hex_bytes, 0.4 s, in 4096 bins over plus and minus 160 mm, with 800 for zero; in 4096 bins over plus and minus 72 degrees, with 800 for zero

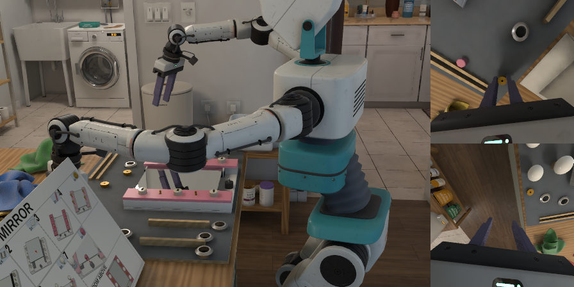R -212 478 1758, -28 95 16, -49 0 -87, 56. L -370 608 1043, -7 100 -6, 62 0 -78, 24. Base. Camera 651, -1 35 94, 100 2 0

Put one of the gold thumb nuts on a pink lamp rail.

8008008008008008008FCBE08A96B7800800800DB9800800800
